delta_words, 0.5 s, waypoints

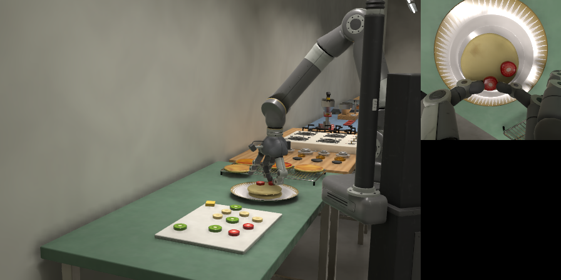R 232 461 1754, -1 100 3, -36 -3 93, 22, tips 0 -25 158, 30 121 160, 0 21 160, -30 118 163. Base. Camera 510, 0 17 99, 100 -1 0

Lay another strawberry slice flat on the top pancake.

R down 3 tipaway 0 open 15t500493500i500505496m500508500r500506494 B500500500
